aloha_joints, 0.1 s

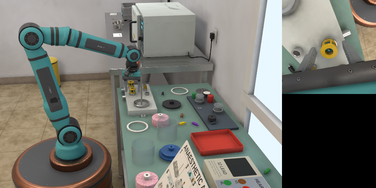R joints -25 -17 128 0 69 -65, 422 172 64, 0 0 -100, -100 -1 0, 65. Base. Camera 685 -1605 849, -11 90 -41, 99 11 -1
[-0.445, -0.296, 2.232, -0.002, 1.206, -1.133, 0.59, 0.000, 0.000, 0.000]

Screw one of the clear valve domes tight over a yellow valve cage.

[-0.441, -0.305, 2.176, -0.002, 1.269, -1.137, 0.59, 0.000, 0.000, 0.000]
